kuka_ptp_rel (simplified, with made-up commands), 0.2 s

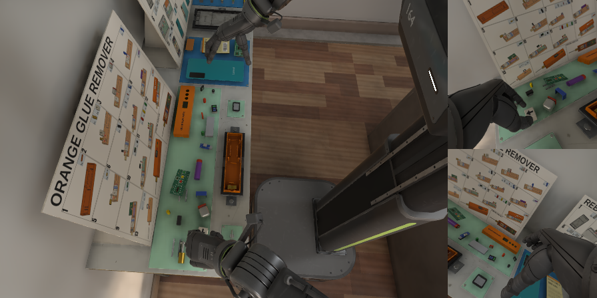R joints -10 61 -27 130 19 -52 61, 377 -226 144, 0 21 -98, 100 0 0, 81, tips 13 -10 103, 18 89 104, 3 90 105, -11 90 102, -24 88 86. L joints -8 43 -30 107 26 -35 45, 402 185 50, 0 -40 -92, -100 1 0, 10, tips 12 -23 105, 13 -56 106, 6 -36 62, -9 -34 56, -18 -33 50. Torso joints 922. Base. Camera 369 298 687, 1 -45 -89, -100 -6 2

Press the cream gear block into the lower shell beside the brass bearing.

R: PTP_REL {A1 -0.08, A2 0.03, A3 0.03, A4 0.07, A5 -0.07, A6 -0.01, A7 0.06}
L: PTP_REL {A1 0.51, A2 1.02, A3 -0.18, A4 -0.67, A5 1.73, A6 0.82, A7 -0.78}
L: GRIP(9.7)
